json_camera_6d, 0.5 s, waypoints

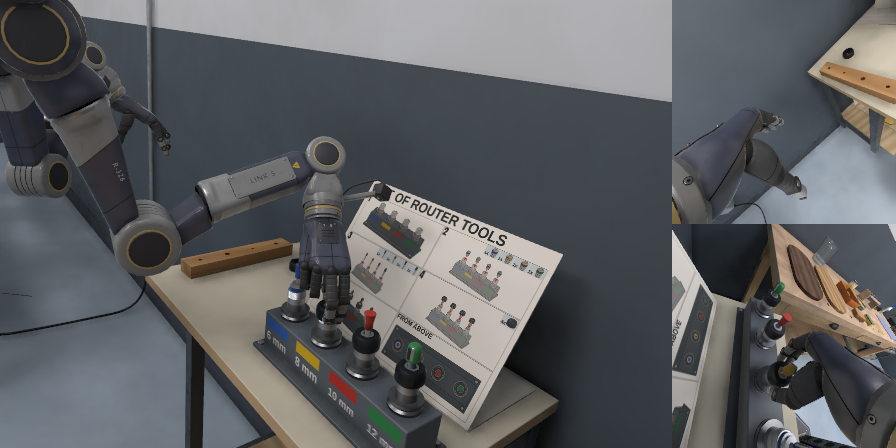R -10 131 807, -10 94 33, 17 34 -92, 39, tips 16 19 124, 25 73 126, 7 74 126, -10 41 59, -21 40 53. L -485 -182 1267, -11 94 34, -89 6 -46, 96, tips 15 12 123, 21 -106 124, 4 -106 125, -13 -107 122, -28 -104 102. Base. Camera 529, 11 -93 -34
{"right": {"position": [-0.010, 0.131, 0.807], "rotation": [0.981, 0.041, 0.192, 0.166, 0.344, -0.924], "gripper": 0.039, "thumb": [0.016, 0.019, 0.124], "index": [0.025, 0.073, 0.126], "middle": [0.007, 0.074, 0.126], "ring": [-0.010, 0.041, 0.059], "little": [-0.021, 0.040, 0.053]}, "left": {"position": [-0.485, -0.182, 1.267], "rotation": [0.449, 0.347, -0.823, -0.887, 0.063, -0.458], "gripper": 0.096, "thumb": [0.015, 0.012, 0.123], "index": [0.021, -0.106, 0.124], "middle": [0.004, -0.106, 0.125], "ring": [-0.013, -0.107, 0.122], "little": [-0.028, -0.104, 0.102]}, "base": [0.000, 0.000, 0.000]}

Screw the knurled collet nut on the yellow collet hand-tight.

{"right": {"position": [-0.011, 0.132, 0.807], "rotation": [0.437, -0.259, 0.861, 0.892, 0.248, -0.378], "gripper": 0.048, "thumb": [0.015, 0.015, 0.125], "index": [0.024, 0.079, 0.126], "middle": [0.007, 0.079, 0.126], "ring": [-0.009, 0.040, 0.064], "little": [-0.021, 0.040, 0.055]}, "left": {"position": [-0.486, -0.182, 1.266], "rotation": [0.450, 0.346, -0.824, -0.887, 0.063, -0.458], "gripper": 0.096, "thumb": [0.015, 0.012, 0.123], "index": [0.021, -0.106, 0.124], "middle": [0.004, -0.106, 0.125], "ring": [-0.013, -0.107, 0.122], "little": [-0.028, -0.104, 0.102]}, "base": [0.000, 0.000, 0.000]}
